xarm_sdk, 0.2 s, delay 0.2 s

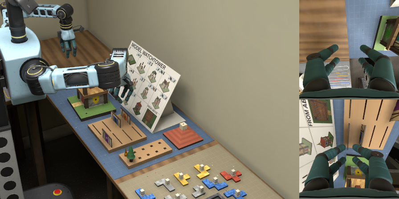R 451 -117 131, 0 0 -100, -98 -20 0, 15, tips 19 -16 131, 19 16 131, -19 16 131, -19 -16 131. L 329 319 190, 0 0 -100, 5 -100 0, 50, tips 19 33 131, 19 -33 131, -19 -33 131, -19 33 131. Base. Camera -178 -1845 1305, 34 77 -54, 91 -41 0
right.set_servo_cartesian([450.7, -116.8, 130.6, 179.9, 0.1, -78.5])
right.set_gripper_position(113)
right.move_thumb(18.6, -15.6, 130.5)
right.move_index(18.6, 15.5, 131.0)
right.move_middle(-18.6, 15.8, 131.3)
right.move_ring(-18.6, -15.6, 131.2)
left.set_servo_cartesian([329.2, 319.0, 189.9, 179.9, 0.1, 2.8])
left.set_gripper_position(379)
left.move_thumb(18.6, 33.1, 131.0)
left.move_index(18.6, -33.0, 131.2)
left.move_middle(-18.6, -33.1, 131.0)
left.move_ring(-18.6, 33.0, 130.9)
base.move(0.0, 0.0, 0.0)

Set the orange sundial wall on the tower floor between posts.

right.set_servo_cartesian([458.3, -139.2, 88.2, 179.9, 0.0, -83.0])
right.set_gripper_position(119)
right.move_thumb(18.6, -16.1, 130.5)
right.move_index(18.6, 16.0, 130.3)
right.move_middle(-18.6, 16.2, 131.4)
right.move_ring(-18.6, -16.0, 131.3)
left.set_servo_cartesian([329.3, 318.9, 189.9, 180.0, 0.1, 2.8])
left.set_gripper_position(380)
left.move_thumb(18.6, 33.3, 131.7)
left.move_index(18.6, -32.5, 131.4)
left.move_middle(-18.6, -32.4, 131.1)
left.move_ring(-18.6, 32.5, 131.4)
base.move(0.0, -0.1, 0.0)
